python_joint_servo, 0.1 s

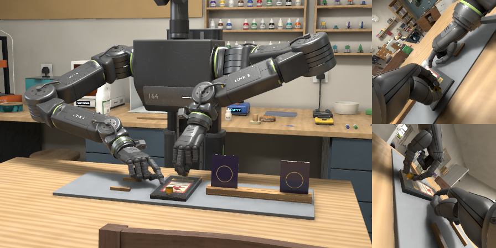R joints 66 30 -95 107 12 -29 61, 484 79 4, 26 37 -89, 52 73 45, 0, tips 28 65 79, 24 93 101, 4 34 54, -8 32 50, -19 31 46. L joints 105 54 -126 138 39 -61 88, 419 152 37, -1 1 -100, -98 21 1, 10, tips 14 -28 104, 19 -51 104, 5 -51 105, -8 -34 53, -18 -33 47. Torso joints 676. Base. Camera 1484 535 354, -93 -33 -17, -34 94 0
right.servo_j([1.150, 0.531, -1.660, 1.876, 0.216, -0.506, 1.056])
right.gripper.move(0.000)
right.move_thumb(0.028, 0.065, 0.079)
right.move_index(0.024, 0.093, 0.101)
right.move_middle(0.004, 0.034, 0.054)
right.move_ring(-0.008, 0.032, 0.050)
right.move_little(-0.019, 0.031, 0.046)
left.servo_j([1.835, 0.945, -2.197, 2.400, 0.674, -1.066, 1.542])
left.gripper.move(0.010)
left.move_thumb(0.014, -0.028, 0.104)
left.move_index(0.019, -0.051, 0.104)
left.move_middle(0.005, -0.051, 0.105)
left.move_ring(-0.008, -0.034, 0.053)
left.move_little(-0.018, -0.033, 0.047)
torso.move(0.676)
base.move(0.000, 0.000, 0.000)

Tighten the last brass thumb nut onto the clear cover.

right.servo_j([1.157, 0.523, -1.675, 1.861, 0.232, -0.510, 1.051])
right.move_thumb(0.027, 0.066, 0.079)
right.move_index(0.022, 0.077, 0.105)
right.move_ring(-0.008, 0.031, 0.050)
left.servo_j([1.871, 1.065, -2.233, 2.292, 0.962, -0.640, 0.747])
left.gripper.move(0.000)
left.move_thumb(0.014, -0.044, 0.098)
left.move_index(0.018, -0.045, 0.102)
left.move_middle(0.005, -0.044, 0.102)
left.move_ring(-0.008, -0.034, 0.051)
left.move_little(-0.017, -0.033, 0.046)
torso.move(0.677)
